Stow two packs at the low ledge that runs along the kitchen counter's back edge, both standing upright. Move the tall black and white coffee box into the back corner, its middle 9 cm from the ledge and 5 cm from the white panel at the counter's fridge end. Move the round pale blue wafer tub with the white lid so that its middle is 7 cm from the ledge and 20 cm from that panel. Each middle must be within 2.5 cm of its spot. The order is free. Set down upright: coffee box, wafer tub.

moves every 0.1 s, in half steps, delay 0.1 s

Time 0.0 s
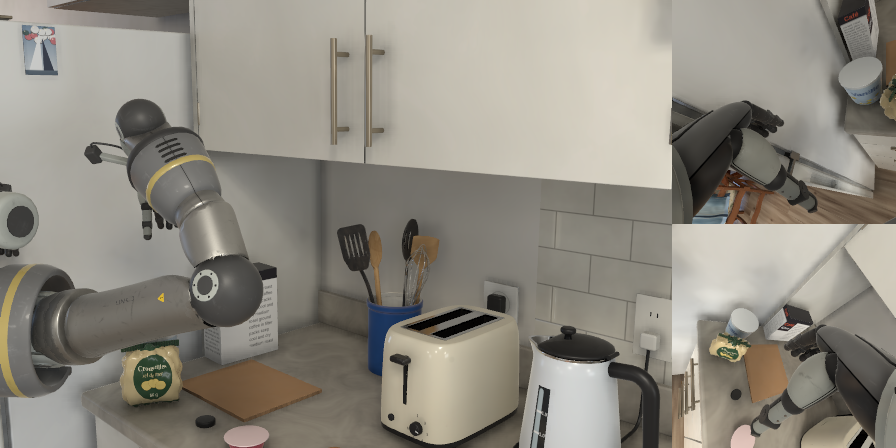C510 R422553539500600500501500600081t513490603i518589604m503590605r489590602l476588586e462561471 L345570561500600500499500400081t513510603i518411604m503410605r489410602l476412586e267526557

hold
Rt506503501i500503499m500501500
Rt531522501i501508497m500508499r500503499
Rt549548489i503521488m500521494r499511496l498504498
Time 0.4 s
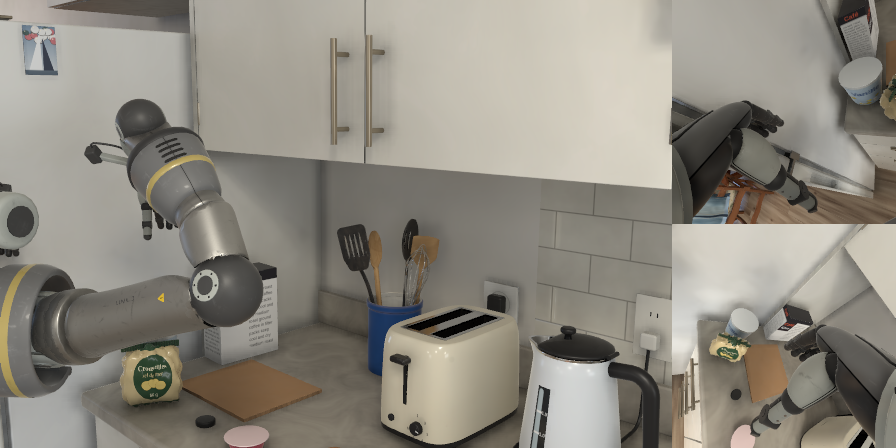C510 R422553539500600500501500600081t516491604i518591604m503590605r489590602l476588586e462561471 L345570561500600500499500400081t513510603i518411604m503410605r489410602l476412586e267526557

Rt543569472i504526481m500528489r497523487l495508494
Rt509575460i504523481m500525486r496526483l492513488
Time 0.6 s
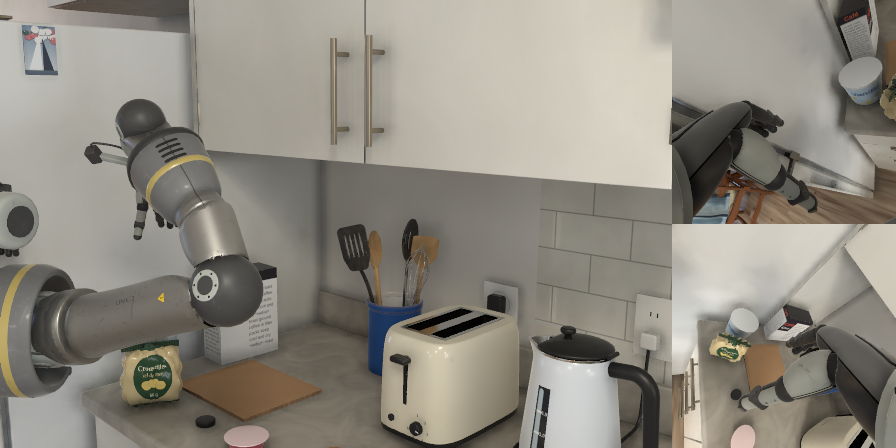C510 R422553539500600500501500600071t554519600i520603598m503604602r489597600l475589585e462561471 L345570561500600500499500400081t513510603i518411604m503410605r489410602l476412586e267526557

Rt488553469m500518487l492512488
Rt483528483i501506493m500510491
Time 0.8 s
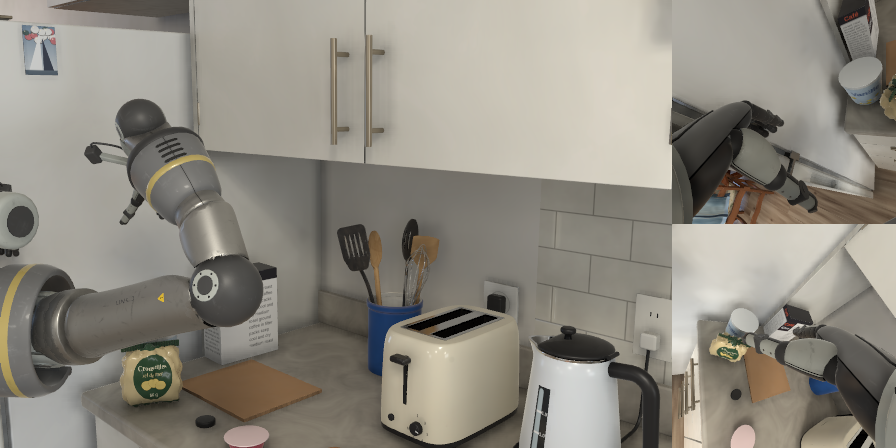C510 R422553539500600500501500600038t564568574i522616587m503621593r486615588l471596580e462561471 L345570561500600500499500400081t513510603i518411604m503410605r489410602l476412586e267526557

Rt489512492r499504496
Rm501502497
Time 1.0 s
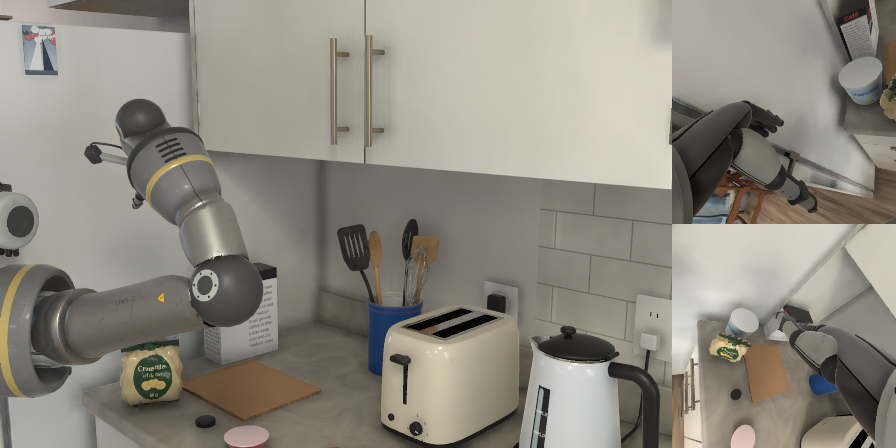C510 R422553539500600500501500600026t552584564i522618585m503627587r485620584l468600575e462561471 L345570561500600500499500400081t513510603i518411604m503410605r489410602l476412586e267526557

R501508512500502500500t496502499
R501520530503504499500t497501501 L502498501
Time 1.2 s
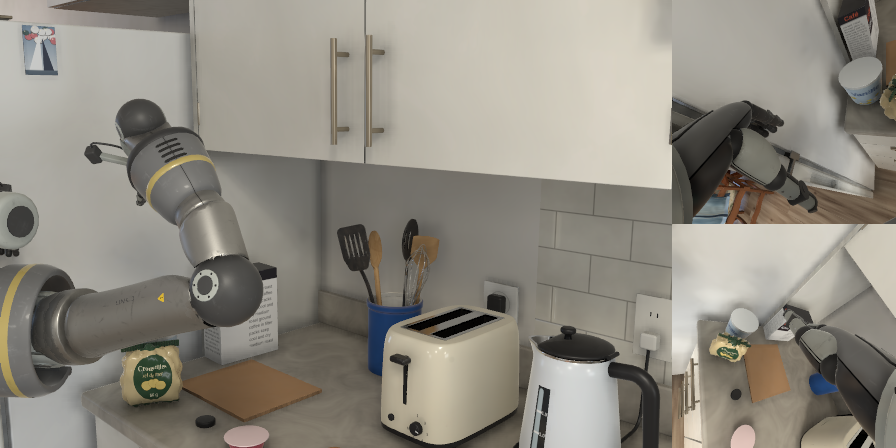C510 R422553539500600500501500600023t549587561i522618585m504628586r485622582l467601575e462561472 L345570561500600500499500400081t513510603i518411604m503410605r489410602l476412586e267526557

R501532552504506500500 L504496502503502499500
R501544567504510500500 L505494503504502497500
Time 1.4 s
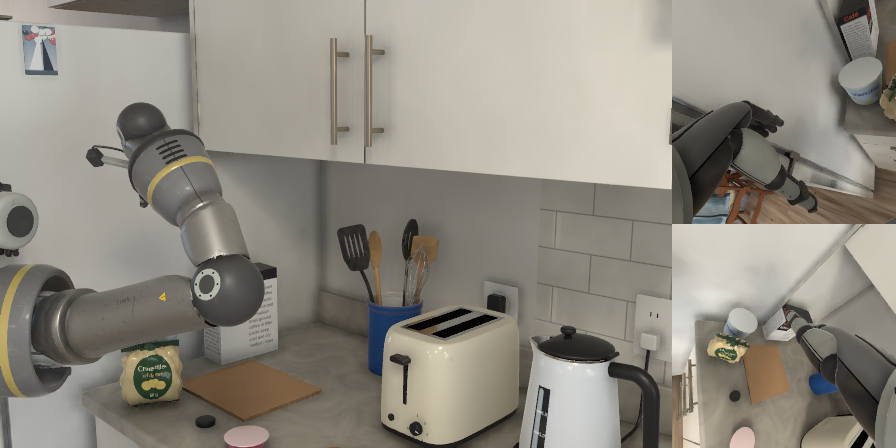C510 R422556543500600501503499600023t547587562i522618585m504628585r485622582l467601575e464561474 L345569561500600500499500400081t513510603i518411604m503410605r489410602l476412586e267526557

R500554578505512498500e507492528 L506490501504504495500
R495558582505514498500 L508488502504504495500
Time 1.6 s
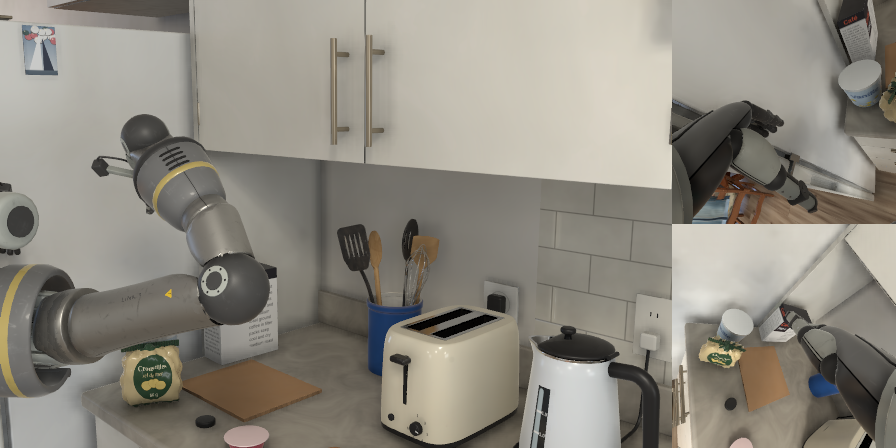C510 R422561552500600503507497600023t547587563i522618585m504628585r485622582l467601575e464560478 L346569561501600502498502400081t513510603i518411604m503410605r489410602l476412586e267526557

R492560585506514501500 L508486502506504496500
R492562585505516503500t501500500 L512486503507506495500
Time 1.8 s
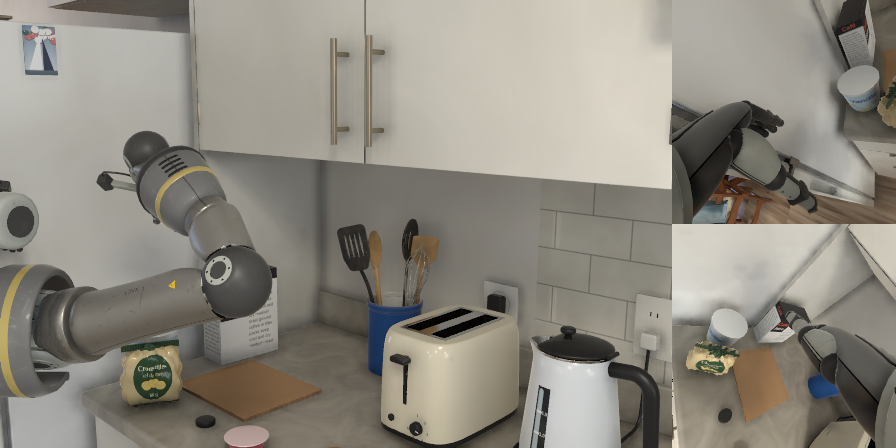C510 R421567561501600504513496599023t547587563i522618585m504628585r485622582l467601575e465558482 L346567561503600504497504400081t513510603i518411604m503410605r489410602l476412586e267525557

R488564583505518504500 L513484504507506495500
R484562583505518504500 L512484503507506495500
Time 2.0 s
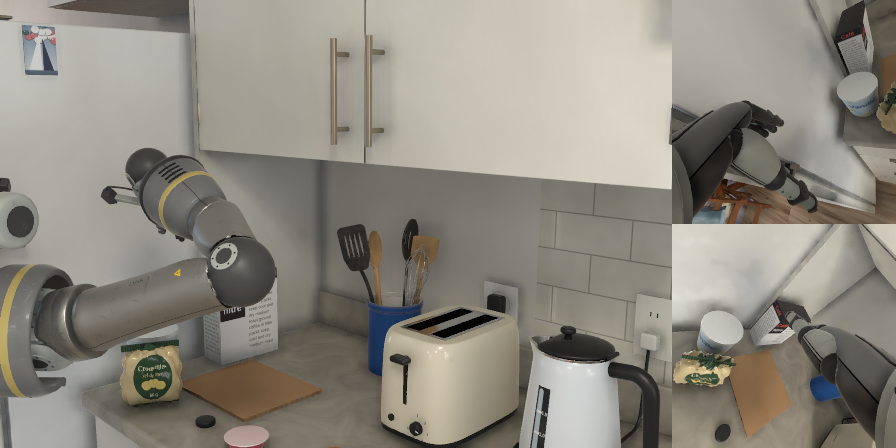C510 R420575570500600506519495598023t547587563i522618585m504628585r485622582l467601575e465555488 L348565562505600507494507400081t513510603i518411604m503410605r489410602l476412586e267525557

R482562582504520506500t498501500 L511484501508506493500
R478564581501522507500t497501500 L513482502508506493500
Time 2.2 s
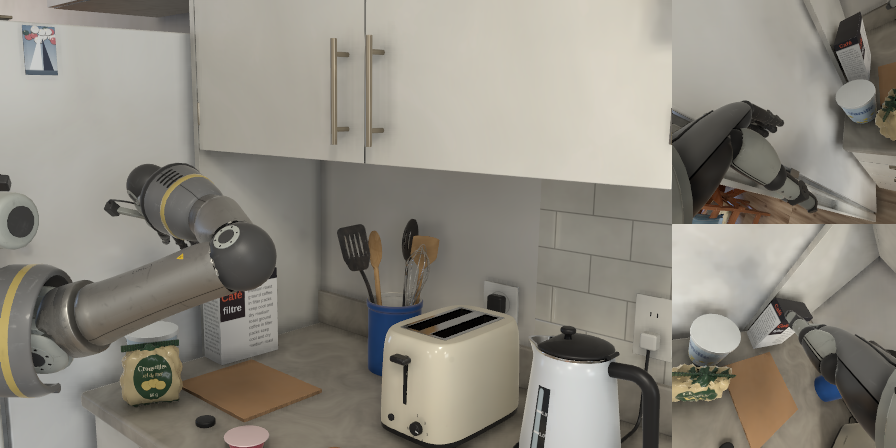C510 R418581579499600507526494596024t548587562i522618585m504628585r485622582l467601575e463549495 L349564562507599509492510401081t513510603i518411604m503410605r489410602l476412586e267525556

R476564582500522509500 L512482503508506493500
R473564583501522512500t499500500 L512484503508506493500
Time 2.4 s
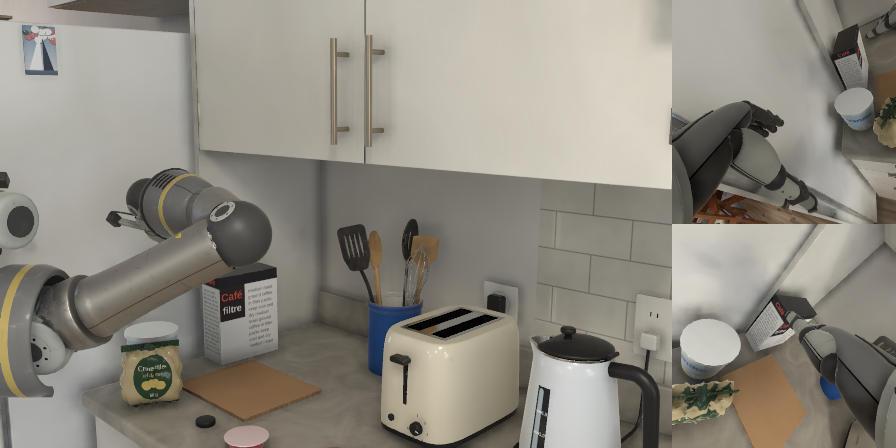C510 R416589588497600506534495594023t546588563i522618585m504628585r485622582l467601574e460541504 L351562563510599512490513401081t513510603i518411604m503410605r489410602l476412586e267525556

R471564582500524513500t501499500 L512486503507504495500
R472562580497526516500 L510486503506504496500
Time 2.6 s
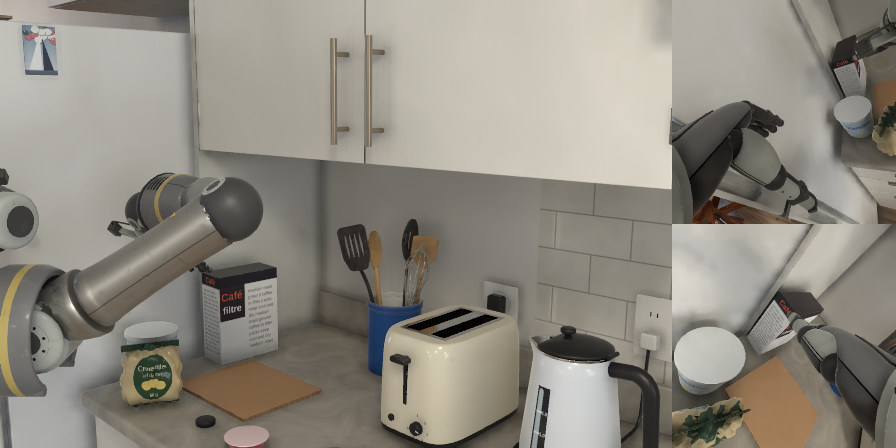C510 R413596597493600506542497591023t545588562i522618585m504628585r485622582l467601574e455536515 L352560563513598515489516402081t513510603i518411604m503410605r489410602l476412586e267524556

R471558577497524516500 L508488502504504495500
R474554572497522516500t501500500 L505492503504504495500
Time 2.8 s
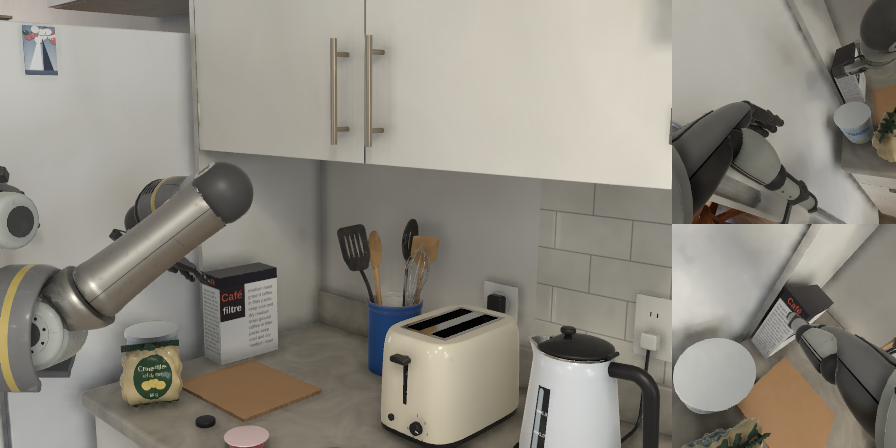C510 R409603606487599505551502586023t546587562i522618585m504628585r485622582l467601574e450534527 L353558563515597517487519403081t513510603i518411604m503410605r489410602l476412586e267524556

R477544560497520514500 L505494503
R484532546497514512500i500503497l500502498e489522555 L504496500501502498500
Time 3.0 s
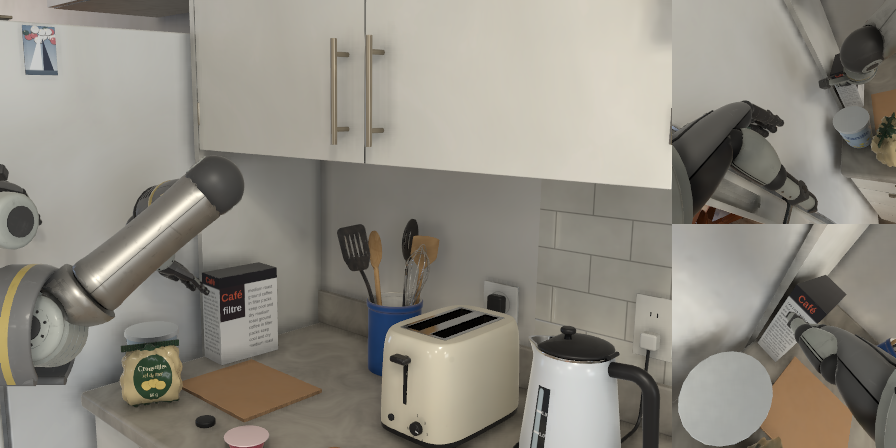C510 R406609613482598505557507582024t547587562i522618585m504628585r485622582l467601574e446534535 L354558564516597518486520403081t513510603i518411604m503410605r489410602l476412586e267524556

R491518527498508508500e502526532
Rl500502498e505512509
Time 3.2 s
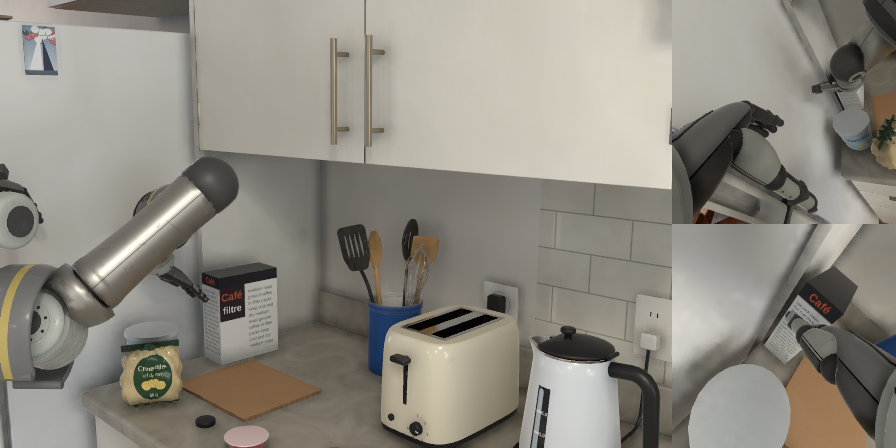C510 R404612617478598504561510579024t547587562i522619584m504628585r485622582l467602573e446537539 L354557564517597518486521403081t513510603i518411604m503410605r489410602l476412586e267525556

Rl499502498 L500498500
Ri500501499
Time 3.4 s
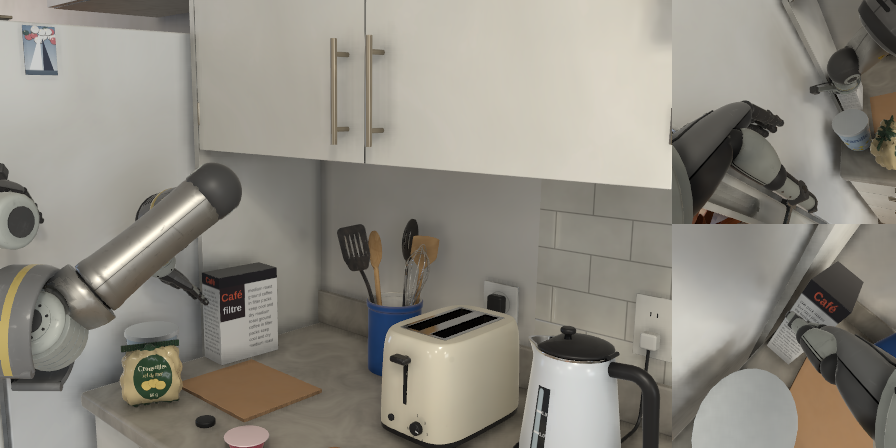C510 R404612618478597504561510578025t547587562i522620582m504628585r485622582l467603572e446537539 L354557564517597518486521403081t513510603i518411604m503410605r489410602l476412586e267525556

R500500500l499501498
R504510502i500501499l500501498
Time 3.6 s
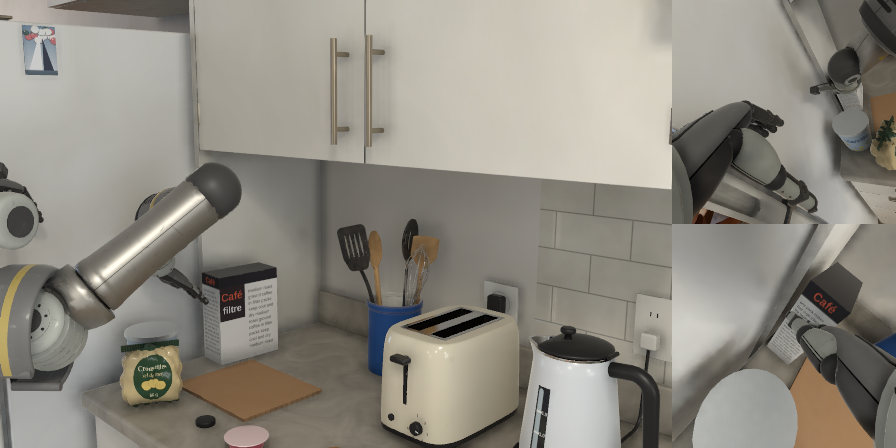C510 R404612618478597505561510578025t547587562i522621582m504628585r485622582l466603572e446537539 L354557564517597518486521403081t513510603i518411604m503410605r489410602l476412586e267525556

R507524504
R509536504l500501499
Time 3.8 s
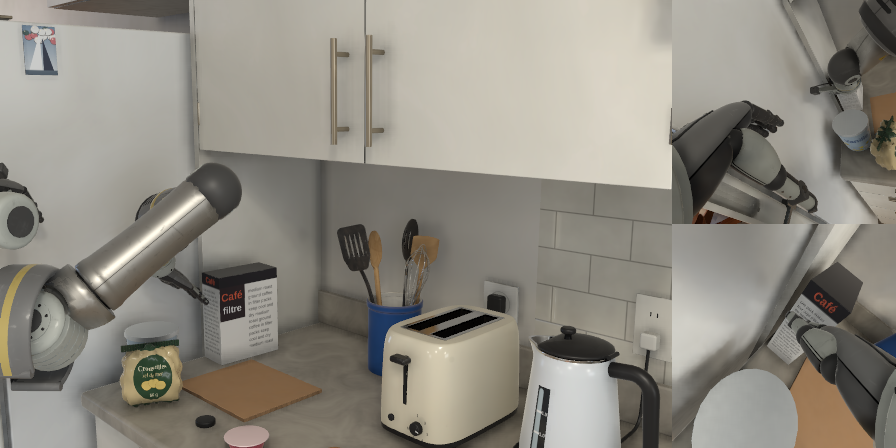C510 R405613618478597505561510578025t547587562i522621581m504628585r485622582l466603572e446538540 L354557564517597518486521403081t513510603i518411604m503410605r489410602l476412586e267525556

R512546508
R512544508500502500500
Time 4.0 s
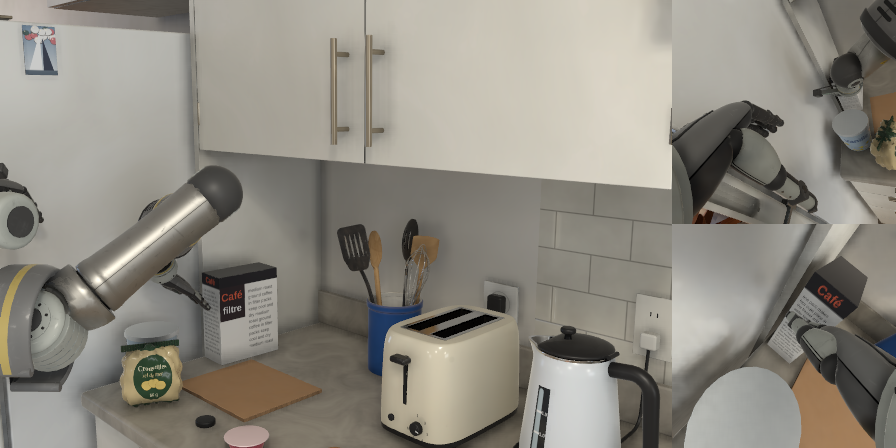C510 R406618619478597505561510578025t547587562i522621581m504628585r485622582l467603572e446540542 L354557564517597518486521403081t513510603i518411604m503410605r489410602l476412586e267525556

R513538506l500501498
R512528508
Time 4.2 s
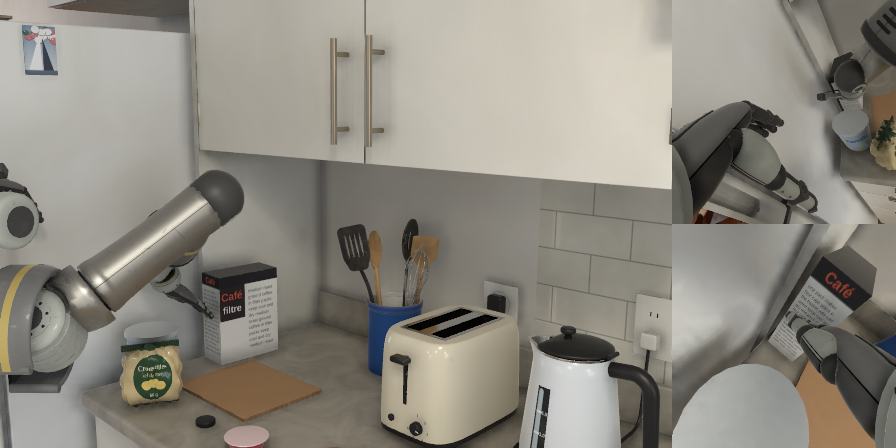C510 R407623620478597505562510578025t547587562i522621581m504628585r485622582l466604571e447542544 L354557564517597518486521403081t513510603i518411604m503410605r489410602l476412586e267525556

R514518511
R519510516l500501499
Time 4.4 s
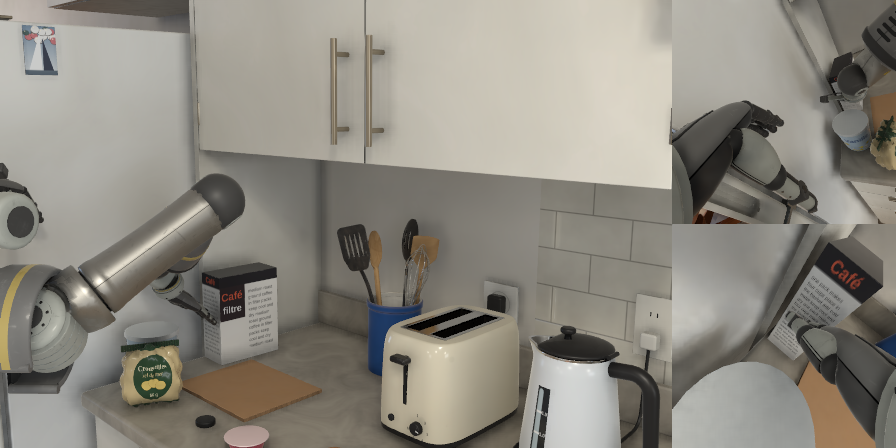C510 R408625621478597505562510578025t547587562i522621581m504628585r485622582l467603572e447543545 L354557564517597518486521403081t513510603i518411604m503410605r489410602l476412586e267525556

R522504519l500501499
R525502526m499502499
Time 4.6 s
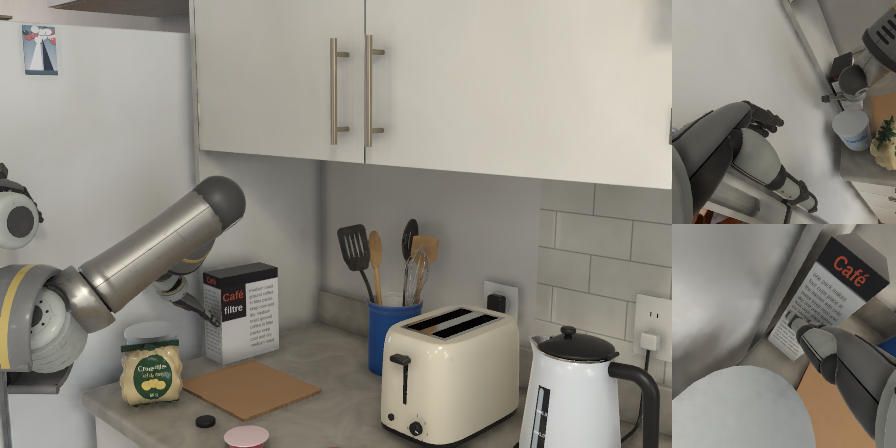C510 R411626623478597505562510578024t547587562i522621581m504627587r485622582l467603572e447544545 L354557564517597518486521403081t513510603i518411604m503410605r489410602l476412586e267525556

R532502531500502500500l499501498
R540502537
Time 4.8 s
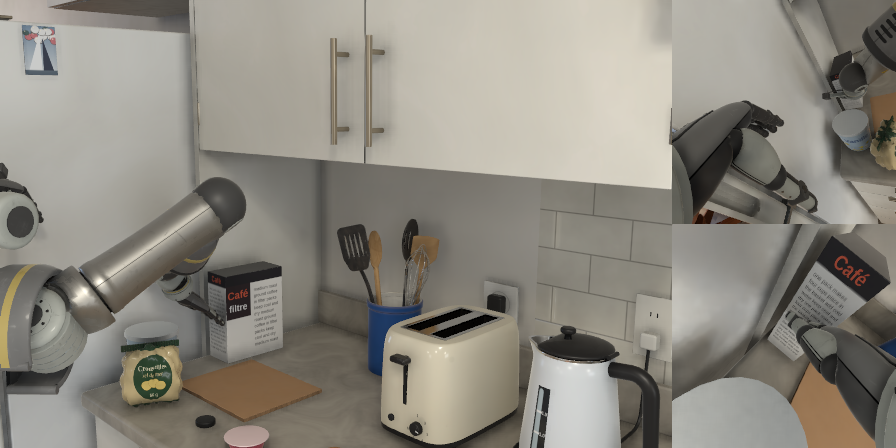C510 R414626626478597505562510578025t547587562i522621581m504628587r485622582l467604571e447545546 L354557564517597518486521403081t513510603i518411604m503410605r489410602l476412586e267525556

R546500543
R549500546l500501499
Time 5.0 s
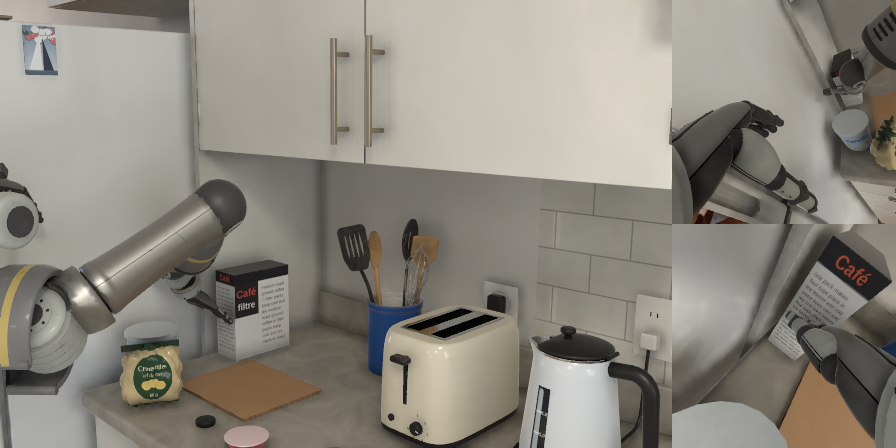C510 R418626630478597505563510577025t547587562i522621581m503628587r485622582l466603572e447546547 L354557564517597518486521403081t513510603i518411604m503410605r489410602l476412586e267525556

R551500550l500501499
R551500550
